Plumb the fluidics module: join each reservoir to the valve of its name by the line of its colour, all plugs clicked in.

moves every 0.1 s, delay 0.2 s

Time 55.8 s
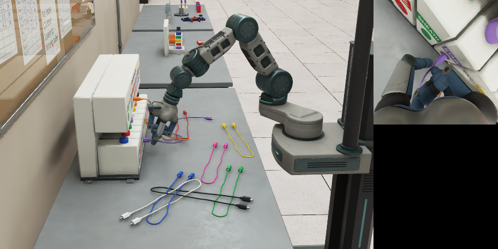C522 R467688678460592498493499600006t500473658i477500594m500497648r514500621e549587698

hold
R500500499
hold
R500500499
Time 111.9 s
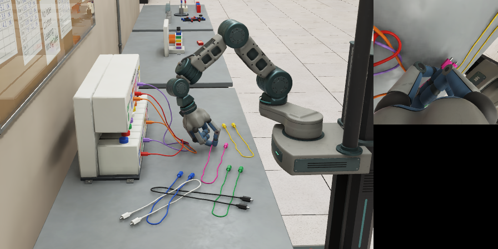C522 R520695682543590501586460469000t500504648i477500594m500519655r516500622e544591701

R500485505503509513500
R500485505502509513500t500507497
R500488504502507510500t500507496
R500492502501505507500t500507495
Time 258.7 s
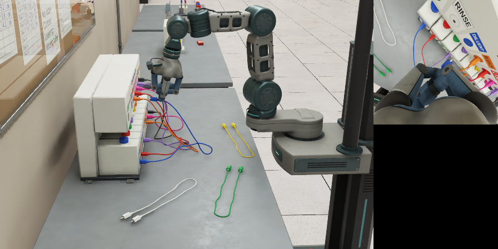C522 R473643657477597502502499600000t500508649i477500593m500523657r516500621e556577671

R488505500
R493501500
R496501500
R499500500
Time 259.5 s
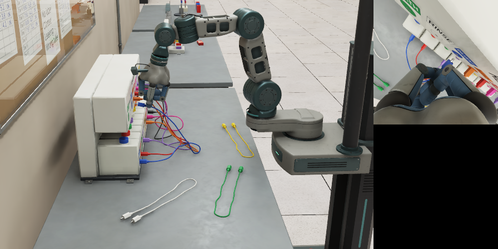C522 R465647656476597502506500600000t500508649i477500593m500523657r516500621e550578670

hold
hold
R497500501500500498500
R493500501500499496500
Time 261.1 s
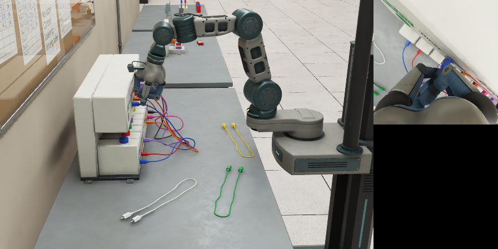C522 R459646656470596502505500600000t500508649i477500593m500523657r516500621e549579670

R493499500
R491498500
hold
R492499500
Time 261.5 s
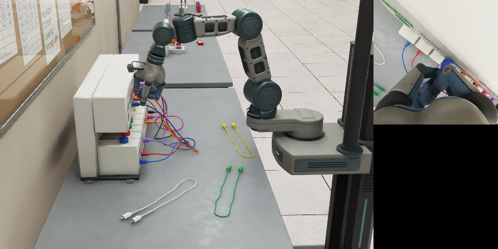C522 R459646656470596502505500600000t500508649i477500593m500523657r516500621e548579670

R495499500
R497499500
R499500500
R501500500
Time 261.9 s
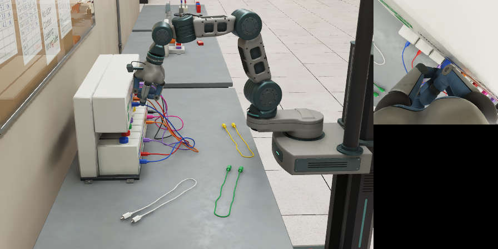C522 R459646656470595502506500600000t500508649i477500593m500523657r516500621e548579670

R501500500
hold
hold
hold
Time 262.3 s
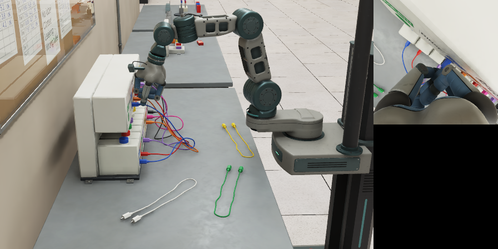C522 R459646656469595502505500600000t500508649i477500593m500523657r516500621e550578670

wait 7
Rt500498501m500499499
Rt500498499m500505501
hold
hold
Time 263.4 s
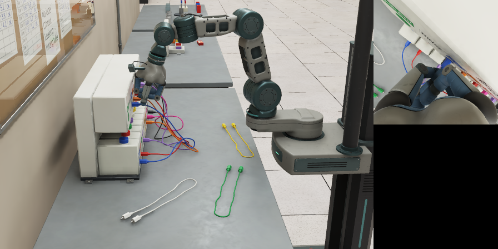C522 R459646656469595502505500600000t500506649i477500593m500524657r516500621e550578670

Rt500500499
hold
Rm500501500
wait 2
R504495501
R508489501e508498505
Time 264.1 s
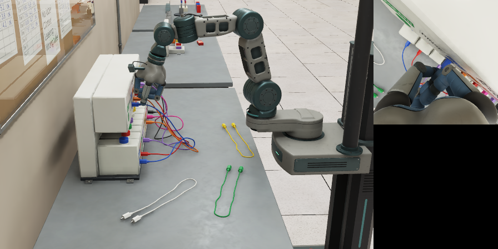C522 R459646656469595502505500600004t500505648i477500593m500528658r516500621e550578670

R516484500
R523483499500499500500
R527490487501497501500
R526500473503494502500
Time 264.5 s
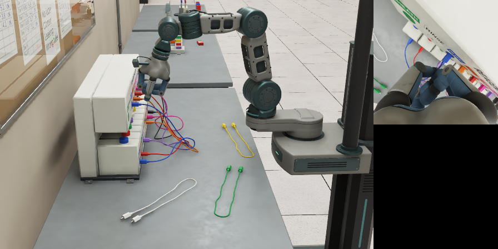C522 R466640656469595501505500600004t500505648i477500593m500528658r516500621e556577672

R515511461505491502500
R504519454505490502500
R498523451505490503500
R498523450506489503500
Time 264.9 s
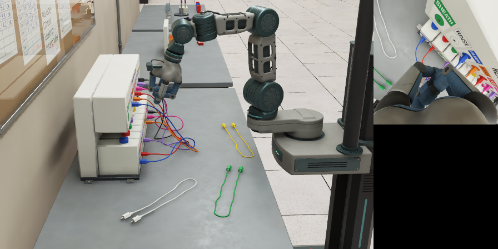C522 R472643641465594503493494600004t500505648i477500593m500528658r516500621e561576666

R499523450506489503500
R499523450506489504500
R499523451506489504500
R499522451506489504500
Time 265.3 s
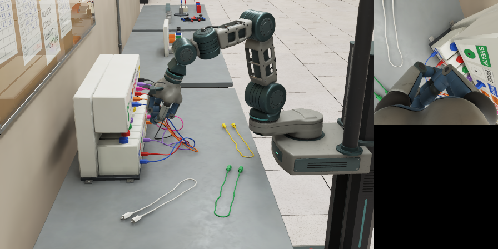C522 R471654620461592505477485596004t500505648i477500593m500528658r516500621e555578653

R498523450506489503500
R498523450506490503500
R498523451506490504500
R499523451506489504500
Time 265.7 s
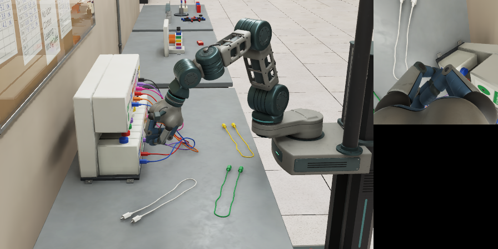C522 R470664598456589507463475590004t500505648i477500593m500528658r516500621e550584636

R499522451506489503500
R499522451507490503500
R498523451507490503500
R499524451507490503500
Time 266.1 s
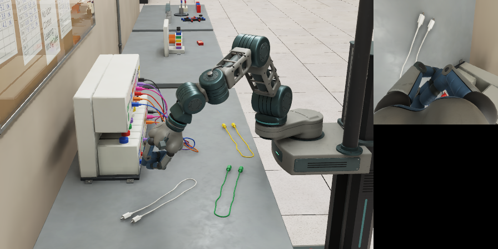C522 R469673577451587509451464580004t500505648i477500593m500528658r516500621e548594617

R499524458506491503500
R499524466505493503500
R498521481
R499517493500498501500
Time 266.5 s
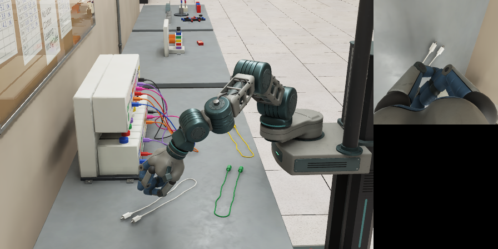C522 R469684559447584511443455569004t500505648i477500593m500528658r516500621e548610600

R499509500
R500504501
hold
hold
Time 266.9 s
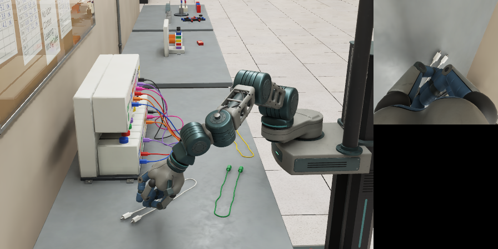C522 R469689557446584510442455568004t500505648i477500593m500528658r516500621e547613598

hold
hold
R500505500r507500487
R499510501
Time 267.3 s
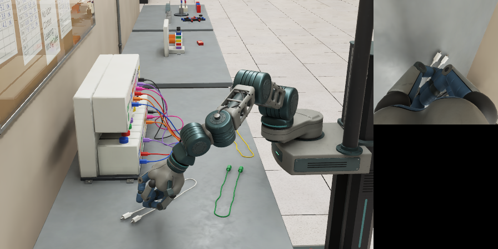C522 R468689557446584510442455568004t500505648i477500593m500528658r516500621e547613598

R498516501
R499519501
R499518501
R500515501
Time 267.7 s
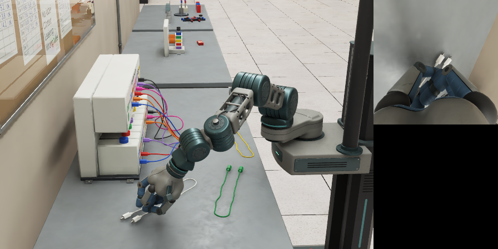C522 R468695557446584510442455568004t500505648i477500593m500528658r516500622e546615598

R500510500
R500506500
R500502500
hold
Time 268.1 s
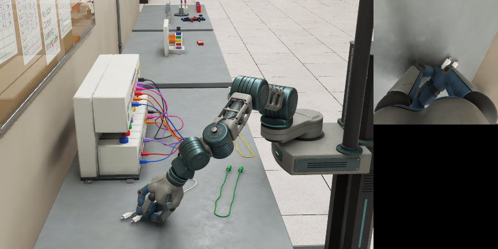C522 R468700557446584510442455568004t500506648i477500593m500528658r516500622e545617597

hold
Rm500493501
Rm500484493
Rm500484493
Rm500484493
Rm500484492
Rt500501500
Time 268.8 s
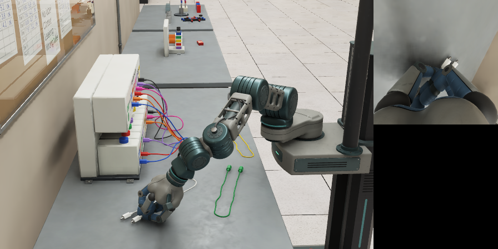C522 R468700557446583510442455568000t500505648i477500593m500521656r516500622e545617597

R501502499500499500500t500502499
Rt500503499
Rt500503498
Rt500504498
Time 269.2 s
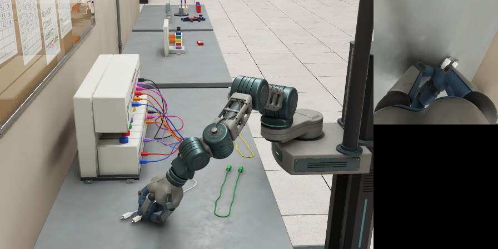C522 R468700557445583510442454568000t500505648i477500593m500520656r516500622e545617597

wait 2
R500497499500500499500
R500491500499501498500
R499485502497504494500t500500499
R499482505495506490500t500500498
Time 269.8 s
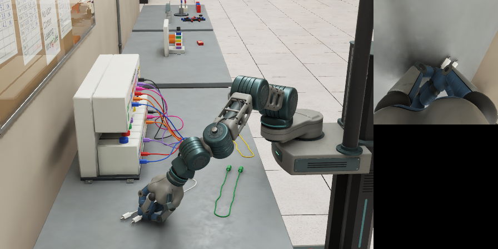C522 R468698557446584510442455568000t500506648i477500593m500520656r516500622e546616598

R498483505493508487500
R499485505493509486500t500502497
R498485506494509486500t500505498
R498486506495508487500t500507497
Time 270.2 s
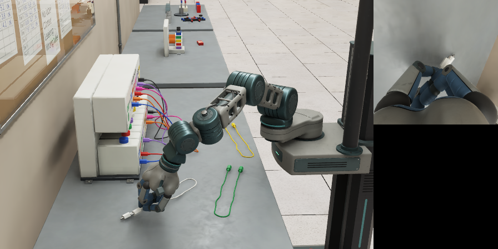C522 R468691559463592507444472578000t500504648i477500593m500519656r516500622e541615602

R498489505496507489500t500509497
R500492503497505492500t500509496e492526493
R502496501498503495500t500509496e497520493
Rt500507495
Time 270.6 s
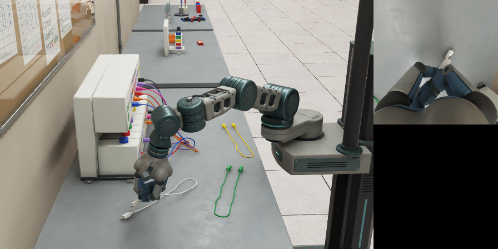C522 R468686561478598504449485585000t500507648i477500593m500522657r516500622e536622602

Rt500506494
Rt500505493
hold
hold
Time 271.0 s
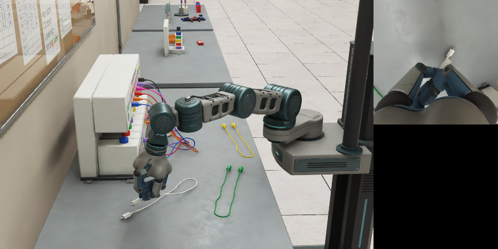C522 R468686561480598503449487585000t500506648i477500593m500522657r516500622e536624601

R502497504500501501500r508500484e504473507
R506495508e508457514
R517489515499503501500e517450517
R525484522499504501500
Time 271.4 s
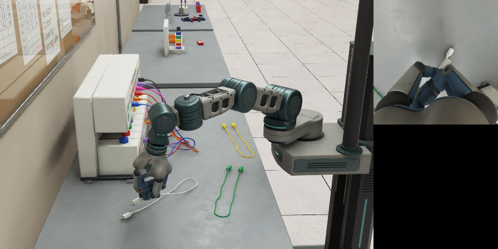C522 R469685563479598504450486586000t500506647i477500593m500521656r516500622e538615604

R533480529499505502500
R536480534499506502500
R535481537499507501500e537461527
R533482539499507501500e537468528
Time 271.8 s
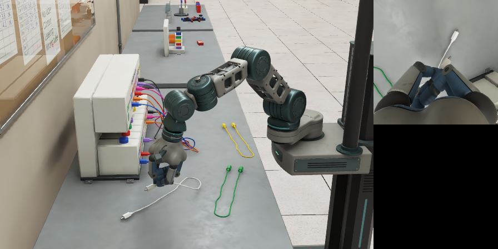C522 R482677574476597503457487589000t500506647i477500593m500521656r516500622e551593614

R530483542499507501500e536473530
R527485546499507501500
R524488548500507501500
R520490550500507501500
